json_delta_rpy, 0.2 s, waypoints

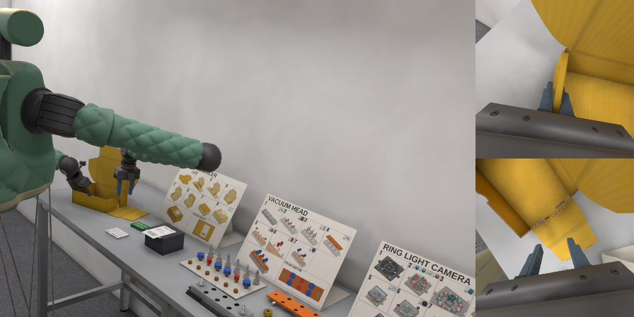R 630 -79 956, 0 10 -99, 90 -44 -5, 48. L 671 185 876, 60 0 -80, -1 -100 0, 9. Base. Camera -1049 -1395 1704, 88 40 -25, 43 -89 11

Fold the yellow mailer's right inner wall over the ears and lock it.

{"right": {"position": {"x": 1.7, "y": -29.8, "z": -5.5}, "rotation": {"roll": -0.4, "pitch": 1.6, "yaw": -15.7}, "grip": 0.38}, "left": {"position": {"x": 0.1, "y": -0.3, "z": -4.5}, "rotation": {"roll": -0.1, "pitch": -1.4, "yaw": 0.3}, "grip": 0.00}, "base": {"forward": -0.1, "left": 0.0, "turn_left": 0.0}}
